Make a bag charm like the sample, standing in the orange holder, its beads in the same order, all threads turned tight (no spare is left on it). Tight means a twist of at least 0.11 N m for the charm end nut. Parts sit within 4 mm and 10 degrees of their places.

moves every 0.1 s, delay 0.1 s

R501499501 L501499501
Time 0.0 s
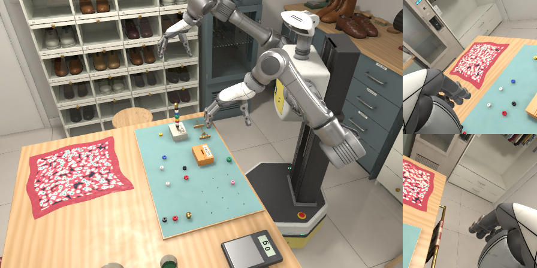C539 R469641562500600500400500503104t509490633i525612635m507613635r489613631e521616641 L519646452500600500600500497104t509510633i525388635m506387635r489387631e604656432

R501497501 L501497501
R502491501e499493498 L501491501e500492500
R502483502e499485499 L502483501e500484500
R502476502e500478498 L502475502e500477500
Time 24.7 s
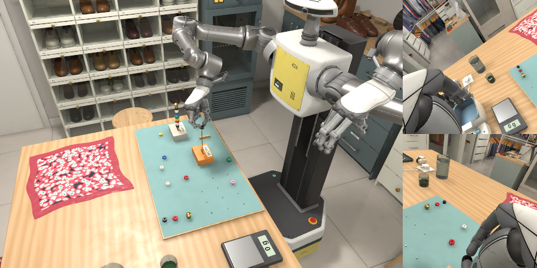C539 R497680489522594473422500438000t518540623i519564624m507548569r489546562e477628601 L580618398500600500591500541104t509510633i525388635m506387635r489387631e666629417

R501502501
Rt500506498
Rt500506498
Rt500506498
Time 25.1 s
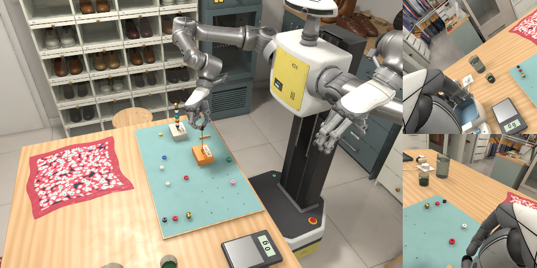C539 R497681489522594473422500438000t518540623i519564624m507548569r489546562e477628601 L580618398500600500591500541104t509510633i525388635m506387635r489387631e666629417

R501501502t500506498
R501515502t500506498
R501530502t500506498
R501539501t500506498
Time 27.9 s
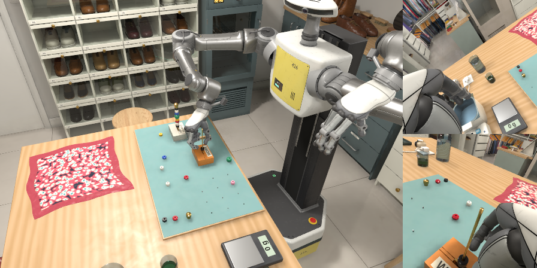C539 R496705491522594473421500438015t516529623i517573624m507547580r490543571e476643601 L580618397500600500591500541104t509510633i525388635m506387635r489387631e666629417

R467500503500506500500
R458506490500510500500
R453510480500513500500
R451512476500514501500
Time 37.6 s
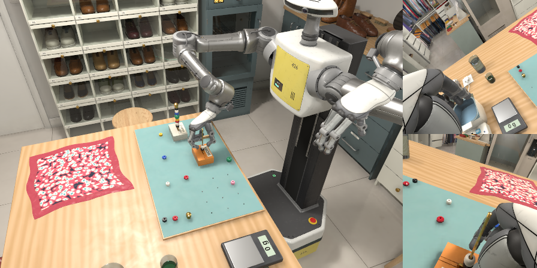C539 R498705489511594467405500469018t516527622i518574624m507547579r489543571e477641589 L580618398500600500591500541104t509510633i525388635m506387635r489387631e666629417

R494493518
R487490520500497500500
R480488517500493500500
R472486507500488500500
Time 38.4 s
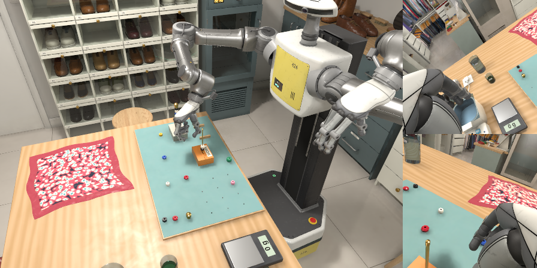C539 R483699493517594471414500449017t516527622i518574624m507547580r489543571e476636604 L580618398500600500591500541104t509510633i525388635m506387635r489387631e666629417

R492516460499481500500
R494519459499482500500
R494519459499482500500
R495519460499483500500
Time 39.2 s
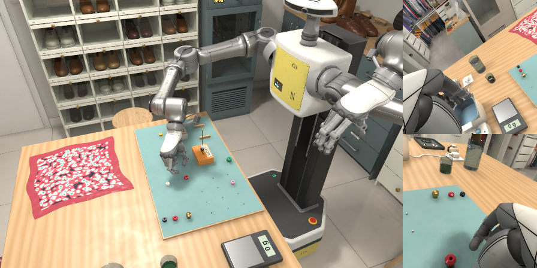C539 R477712463530594482447501415017t516527622i518574624m507547580r489543571e480655580 L580618397500600500591500541104t509510633i525388635m506387635r489387631e666629417

hold
hold
hold
R501500500
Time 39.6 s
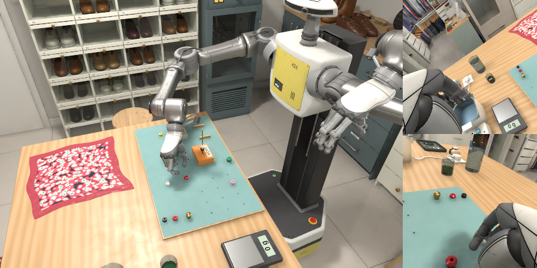C539 R477712463530594481447500415017t516527622i518574624m507547580r489543571e480656580 L580618398500600500591500541104t509510633i525388635m506387635r489387631e666629417

R501499500
hold
hold
hold
R507503497501500501500
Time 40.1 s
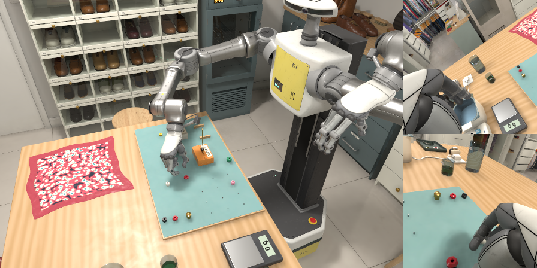C539 R477712462530594481447500415017t516527622i518574624m507547580r489543571e480656580 L580618398500600500591500541104t509510633i525388635m506387635r489387631e666629417

R512507493
R513508493
R509508495
R506508498
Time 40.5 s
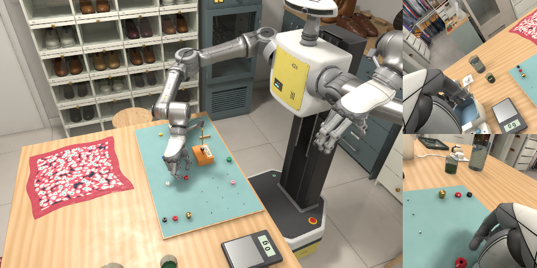C539 R481714460529594482447500415017t516527622i518574624m507547580r489543571e481656577 L580618397500600500591500541104t509510633i525388635m506387635r489387631e666629417

R503507500
hold
hold
R501499501
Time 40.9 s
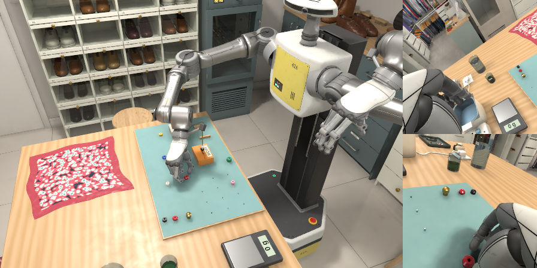C539 R482717459529594482447500415017t516527622i518574624m507547580r489543571e482657576 L580618398500600500591500541104t509510633i525388635m506387635r489387631e666629417

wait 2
R500499502
Rt500503500i500496500
Rt501505500i501495500
Ri501495500
Rt501505500i501494500
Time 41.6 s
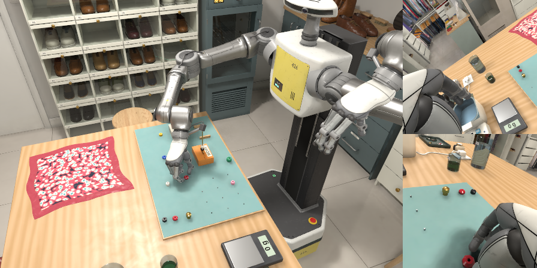C539 R482717459529594482447500415014t516529622i518571624m507547580r489543571e481657576 L580618398500600500591500541104t509510633i525388635m506387635r489387631e666629417

Rt501505500i500495500
Rt501505500i500495500
Rt501505500i500495500
Rt501505500i501494500
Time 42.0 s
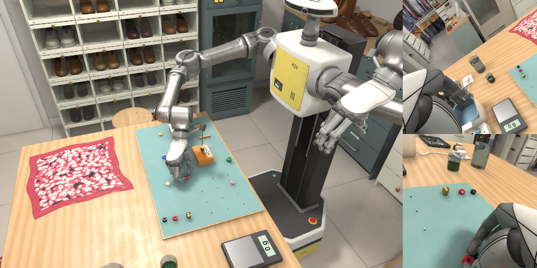C539 R482717459529594482447500415005t517536622i519565624m507547580r489543571e481657576 L580618398500600500591500541104t509510633i525388635m506387635r489387631e666629417

Rt500502499i500497498
Rt500505498i501495497m500500497r500501497
R501497501r500500497
R501491501t501507498i501494498m500500496r500500497
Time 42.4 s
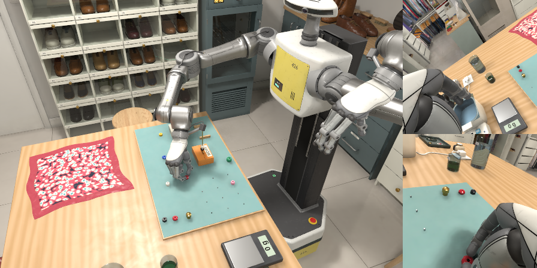C539 R482717459529594482447500415003t517536623i519564624m507547580r489543570e481657576 L580618398500600500591500541104t509510633i525388635m506387635r489387631e666629417

R501484503t501507498m500500497r500500497
R501479506500501500500t501506498i501495498m500500497r500500497
R500475515500503500500t500504498i500496498m500500497r500500497
R501470526500506500500m500500497r500501498
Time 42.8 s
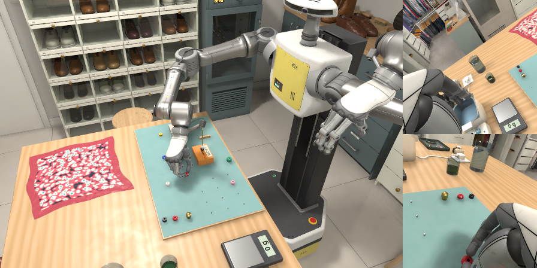C539 R482712460529594482447500415003t517536623i519564624m507547575r489544566e481654577 L580618398500600500591500541104t509510633i525388635m506387635r489387631e666629417

R500466536500508500500m500500499
R501465540500509500500t501505499r500501500
R502465541500509499500
R504465541500509499500t501506498
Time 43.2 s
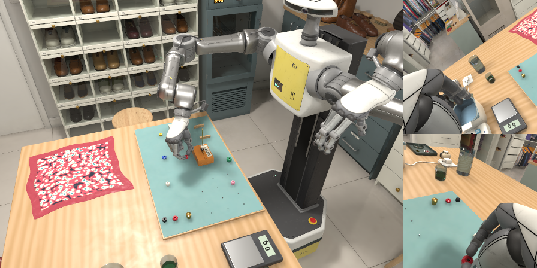C539 R482699472526594479438499421003t517536622i519563624m507547573r489544564e477642590 L580618398500600500591500541104t509510633i525388635m506387635r489387631e666629417

R510465539501510499500i501495498m500500499r500501499
R519465535501510500500t501507498i501494498m500501498
R527468527501510500500r500501498
R531473519501509499500t501506498m500500498
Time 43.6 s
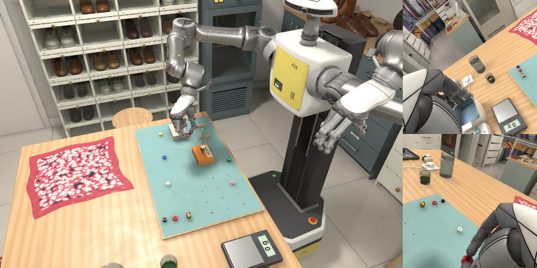C539 R485685487523594474428499431003t517536622i519564624m507548572r489545564e477629604 L580618398500600500591500541104t509510633i525388635m506387635r489387631e666629417

R526482511501506499500i501494497
R513492506
Ri501495497
Rt501504499i501496498m500500501r500500501
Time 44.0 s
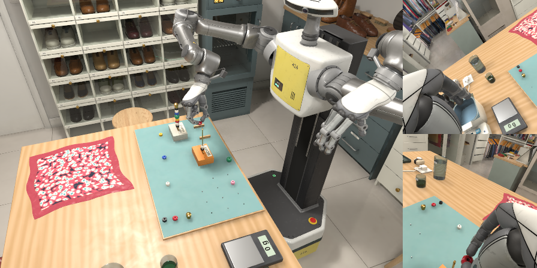C539 R495678493521594473421500438003t517537623i519564625m507548570r489546562e478621606 L581618398500600500591500541104t509510633i525388635m506387635r489387631e666629417

Rm500500502r500499501
R502499501r500499502
Rm500500502
R504499497
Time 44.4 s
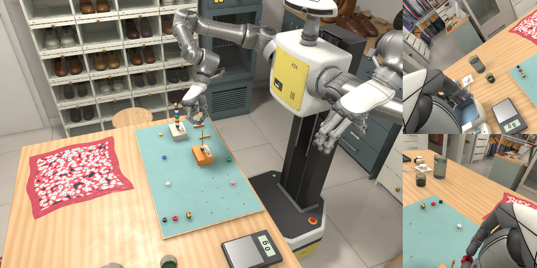C539 R495678493522594473422500438003t517537623i519564624m507548572r489545564e478621606 L580618398500600500591500541104t509510633i525388635m506387635r489387631e666629417

R506500494
R507501492
R507501492
R505502495
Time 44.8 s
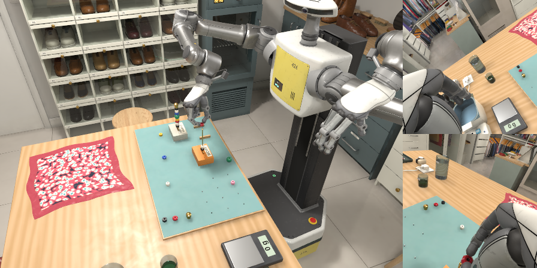C539 R497678490522594473422500438003t517537623i519564624m507547573r489545564e478621602 L580618398500600500591500541104t509510633i525388635m506387635r489387631e666629417

R503503499
R501503502
R500503502
R500504502
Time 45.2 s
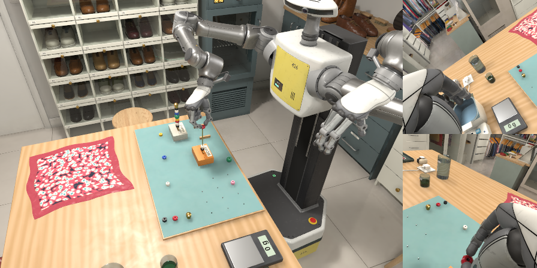C539 R498679489522594473422500438003t517537623i519564624m507547573r489545564e478622600 L580618398500600500591500541104t509510633i525388635m506387635r489387631e666629417

R501504501
hold
hold
hold
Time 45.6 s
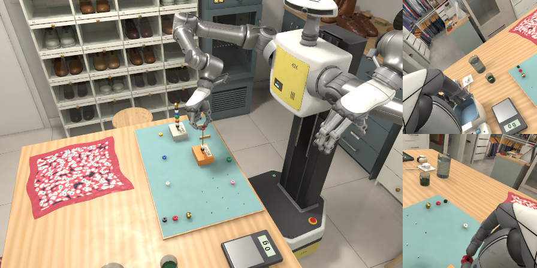C539 R498681488522594473422500438003t517537623i519564624m507547573r489545564e478623600 L580618398500600500591500541104t509510633i525388635m506387635r489387631e666629417

hold
hold
R500498503
hold
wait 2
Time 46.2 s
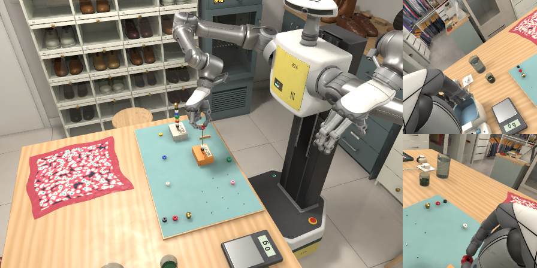C539 R498681489521594473422500438003t517537623i519564624m507547573r489545564e478623601 L580618398500600500591500541104t509510633i525388635m506387635r489387631e666629417

R500513501
R500526501
R500534501
R500533501
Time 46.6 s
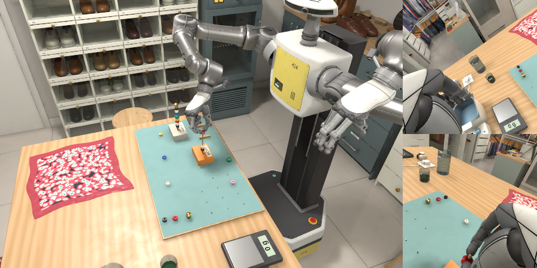C539 R497688489522594473422500438003t517537623i519564624m507547573r489545564e477626600 L580618398500600500591500541104t509510633i525388635m506387635r489387631e666629417

R500528501
R501522501
R501514502
R501508502
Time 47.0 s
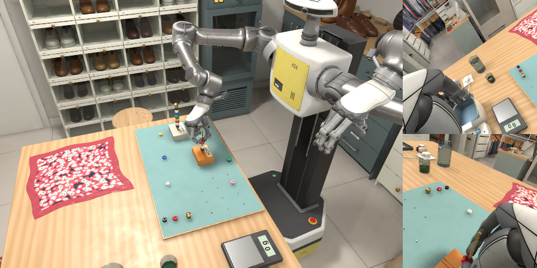C539 R497699489522594473422500438003t517537623i519564624m507547573r489545564e476633599 L580618398500600500591500541104t509510633i525388635m506387635r489387631e666629417

R500504501
hold
hold
hold
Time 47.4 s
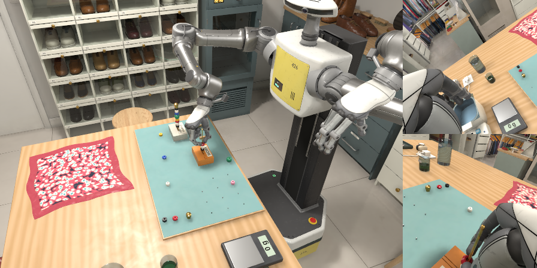C539 R497701489522594473422500438003t517537623i519564624m507547573r489545564e476635598 L580618398500600500591500541104t509510633i525388635m506387635r489387631e666629417

Rt500502499i500498499
Rt500500499i500499500
Rt500499500i500501500
Rt500499500
Rt500499500i500502500
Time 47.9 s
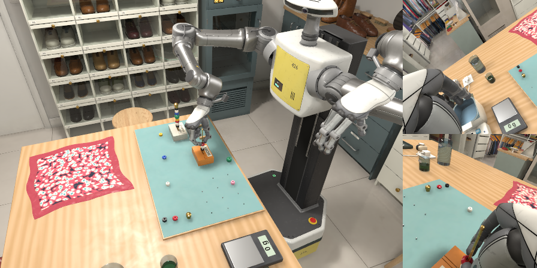C539 R497701489521594473422500438004t517536622i519564624m507547573r489545564e476635598 L580618398500600500591500541104t509510633i525388635m506387635r489387631e666629417

Rt500498500i500503500m500500501r500500501
Rt499495500i499506500m500500504r500499504
Rt499493500i499507499m500500505r500499505
Rm500500505r500499505
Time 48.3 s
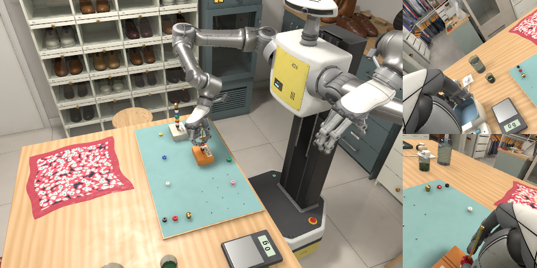C539 R497701489521594473422500438008t517534622i519567624m507547574r489545566e476635598 L580618398500600500591500541104t509510633i525388635m506387635r489387631e666629417

hold
Rt500499500m499500502
Rr500500501
R498497506
R492494514
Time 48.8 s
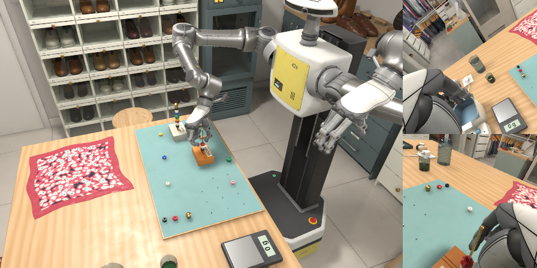C539 R497701489521594473422500438016t516528622i518573623m506547580r489544571e476635598 L580618398500600500591500541104t509510633i525388635m506387635r489387631e666629417

R490492522501502501500
R494490529504506502500
R502489533507510504500
R510488534510513505500
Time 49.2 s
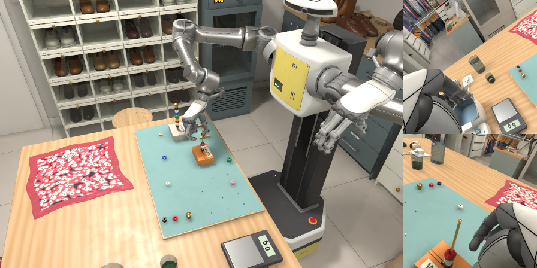C539 R494698496519595475419501441016t516528622i518573623m506547580r489544571e476632605 L580618398500600500591500541104t509510633i525388635m506387635r489387631e666629417

R515489534512514506500
R516489534513515506500
R516490534514515506500e507474478
R516490534514515506500e507475477
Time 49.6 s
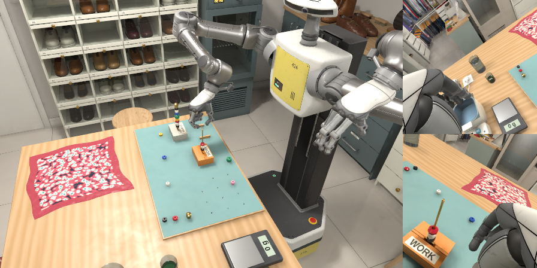C539 R498694511508599486409501458016t516528622i518573623m506547580r489544571e478623604 L581618398500600500591500541104t509510633i525388635m506387635r489387631e666629417

R513492527511524504500e507482468
R508496515507540502500e509488453
R503498504504551500500e518477443
R501499500502556500500e525468445
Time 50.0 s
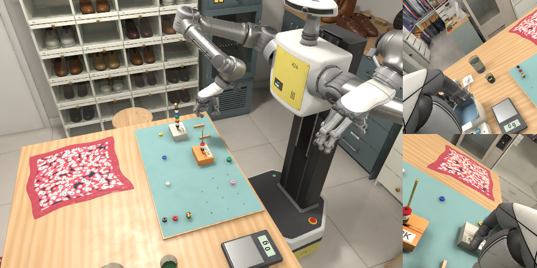C539 R502691522501600498400500494016t516528622i518573623m506547580r489544571e481615592 L580618398500600500591500541104t509510633i525388635m506387635r489387631e666628417

R500498500501557501500e525471454
R501498501501557501500e521481462
R500499502501557500500e512495473
R500499501500557500500
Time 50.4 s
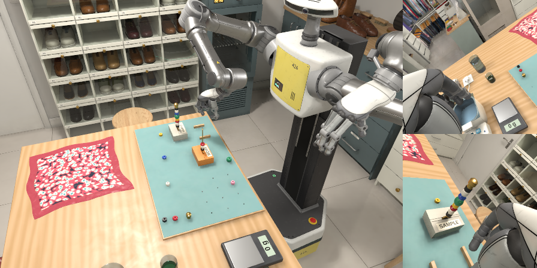C539 R502691522500600500426500567016t516528622i518573623m506547580r489544571e490604574 L581618397500600500591500541104t509510633i525388635m506387635r489387631e666629417

R500500501500557500500
R500500501500556500500e492519500
R500500501500556500500
R500499501500556500500
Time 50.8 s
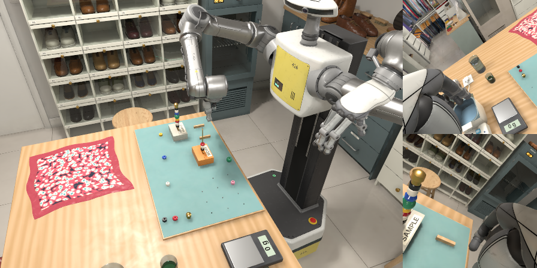C539 R502691522499600500498500600016t516528622i518573623m506547580r489544571e489609571 L580618398500600500591500541104t509510633i525388635m506387635r489387631e666628417

R501499501499556499500
R500500502499557499500
R500500502499557499500
R500500502499556500500
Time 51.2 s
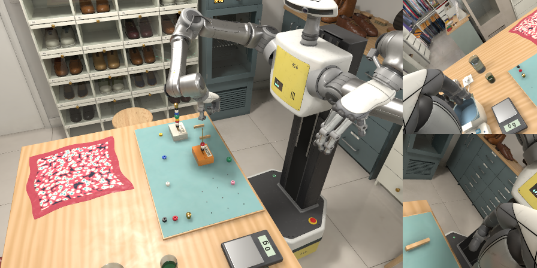C539 R502691522499600501571500570016t516528622i518573623m506547580r489544571e484615580 L580618398500600500591500541104t509510633i525388635m506387635r489387631e666629417

R501499502499556500500
R501499501499556500500
R494501496500547499500
R483505487502529498500
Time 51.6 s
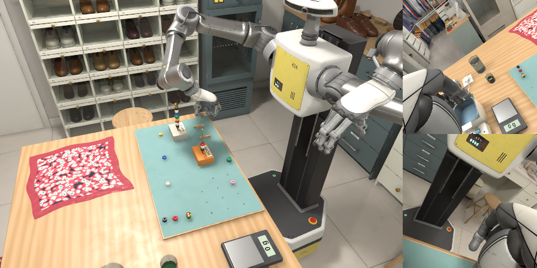C539 R502691522499600501600501497016t516528622i518573623m506547580r489544571e480616599 L580618398500600500591500541104t509510633i525388635m506387635r489387631e666629417

R471510478503516497500
R465513472504512496500
R461515473505513496500
R458515478506514497500
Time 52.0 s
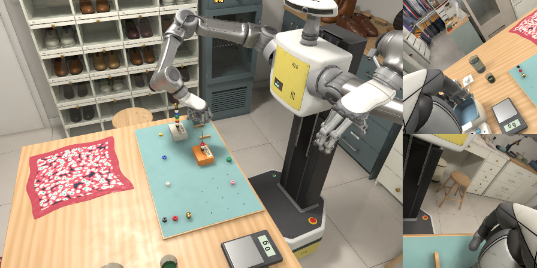C539 R492695513505600506594498466016t516528622i518573623m506547580r489544571e479621596 L580618397500600500591500541104t509510633i525388635m506387635r489387631e666629417

R456515486506515497500
R455516494506515497500
R454516504506515497500
R455517513506515497500
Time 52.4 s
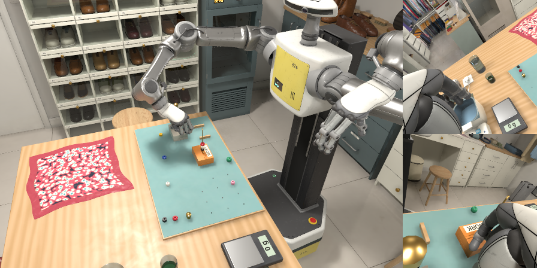C539 R474701507513598514584496446016t516528622i518573623m506547580r489544571e479631585 L580618398500600500591500541104t509510633i525388635m506387635r489387631e666629417

R457516521506515497500
R459515528507514497500
R463513530506513498500
R468512528505511498500
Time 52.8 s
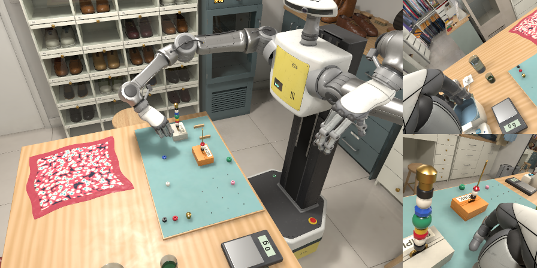C539 R456708514523596519570497429016t516528622i518573623m506547580r489544571e478642582 L580618398500600500591500541104t509510633i525388635m506387635r489387631e666629417

R478508520504507499500
R490504510502503500500
R499500503
hold
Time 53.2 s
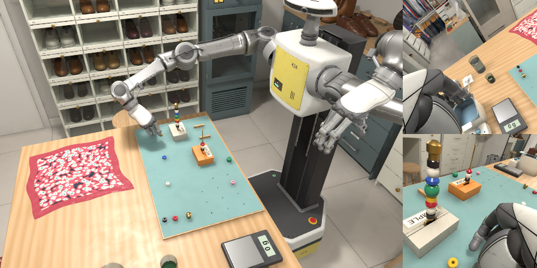C539 R446712522527594521562500421016t516528622i518573623m506547580r489544571e479651581 L580618398500600500591500541104t509510633i525388635m506387635r489387631e666629417

hold
R502499502500500500500
R502500503
R507504506
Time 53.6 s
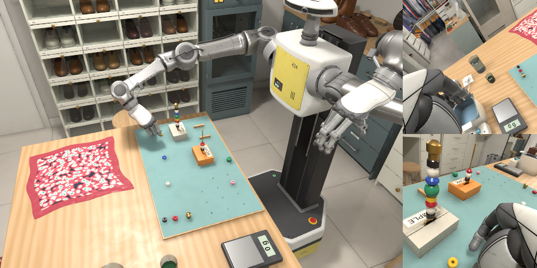C539 R446711522527594521562500421016t516528622i518573623m506547580r489544571e479651581 L580618398500600500591500541104t509510633i525388635m506387635r489387631e666629417

R512507509
R512508509e497489515
R510508507e498496509
R506508505e500503504
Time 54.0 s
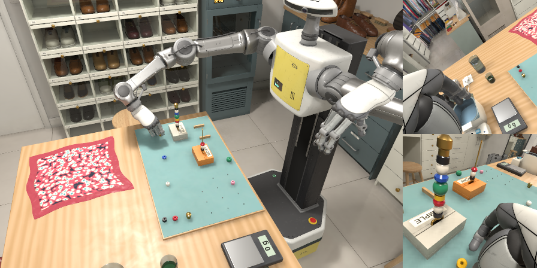C539 R449714524527594521562500421016t516528622i518573623m506547580r489544571e477647587 L580618398500600500591500541104t509510633i525388635m506387635r489387631e666629417

R503507503
R501504502
hold
hold
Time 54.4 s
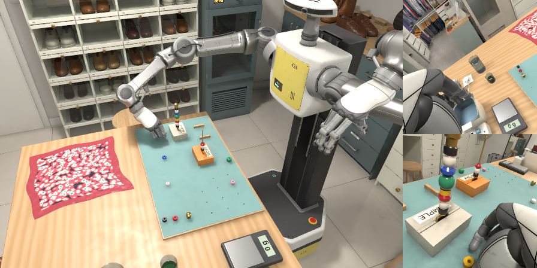C539 R451717525527594521562500421016t516528622i518573623m506547580r489544571e477647589 L580618398500600500591500541104t509510633i525388635m506387635r489387631e666629417

hold
Rt501504500i500497500
Rt501505500i500496500
Rt501505500i500495500
Rt501505500i500495500
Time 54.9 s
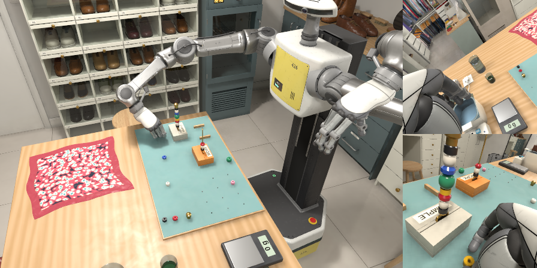C539 R451717525527594521562500421011t517532622i518570624m506547580r489544571e477647589 L580618398500600500591500541104t509510633i525388635m506387635r489387631e666629417

Rt501505500i501495500
Rt501505500i501495500
Rt501505500i501495500
Rt501505500i500495500
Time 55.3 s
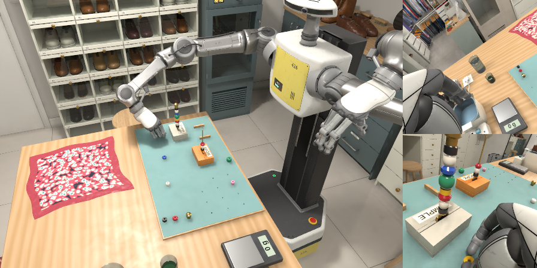C539 R451717525527594521562500421002t518538622i519565624m506547579r489544571e477647589 L580618398500600500591500541104t509510633i525388635m506387635r489387631e666629417

Rt501505500i500495500
Rt500502499i500498499
Rt501505498i501495497m500500498r500500497
Rm500500496
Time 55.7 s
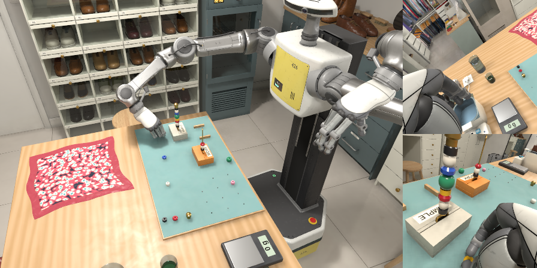C539 R451717525527594521562500421000t518540623i519564625m506547579r489544571e477647589 L580618398500600500591500541104t509510633i525388635m506387635r489387631e666629417

R501497502t501506498i501493497r500500497
R502491502m500500497r500500497
R503485500m500500497r500500497
R505480498500501500500m500500497r500500497
